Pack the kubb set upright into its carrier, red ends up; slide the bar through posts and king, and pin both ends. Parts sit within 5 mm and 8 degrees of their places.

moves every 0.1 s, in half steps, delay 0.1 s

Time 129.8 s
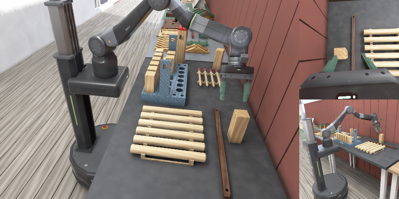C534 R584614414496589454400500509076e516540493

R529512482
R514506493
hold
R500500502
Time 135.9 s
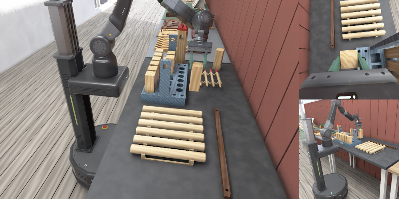C534 R552611483493588454401500516050e485502530

R395496528
R399500526500502502500
R415502523500502502500
R433504518
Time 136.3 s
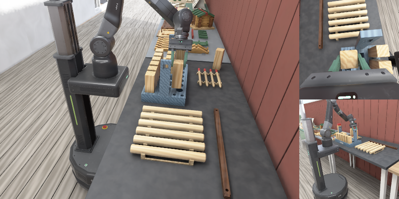C534 R529611489492588454402500518050e470496533

R455508513
R472508508
R488504503
hold
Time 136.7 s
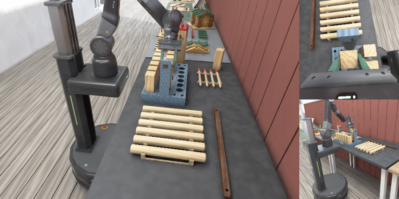C534 R522613491491588454402500518050e466495533

hold
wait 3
R500500500
hold
R498500498
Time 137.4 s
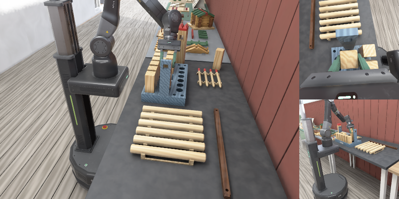C534 R522613491491588454402500518050e467495533

hold
R498498500
hold
R498504500
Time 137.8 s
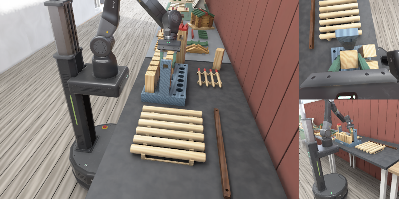C534 R522613491491588454402500518050e467495533

R498510500
R498514500
R498514500
R498514500
